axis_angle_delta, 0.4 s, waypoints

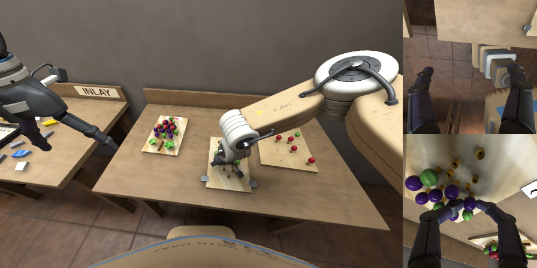R 399 -86 49, 39 1 -92, -46 87 -18, 16, tips 0 -17 145, 0 16 145. L 274 272 320, 0 0 -100, 0 -100 0, 126, tips 0 75 146, 0 -74 147. Base. Camera 96 1 558, 67 0 -75, -1 -100 0

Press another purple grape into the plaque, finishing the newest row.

right position: 0.0 0.0 0.4; rotation: -0.09 0.98 0.16 0.3; gripper: 0.1; thumb: 0.0 2.2 -1.0; index: 0.0 -3.2 -1.6
left position: 0.0 0.0 0.0; rotation: 0.89 -0.45 -0.02 0.1
base: 0.0 0.0 0.0
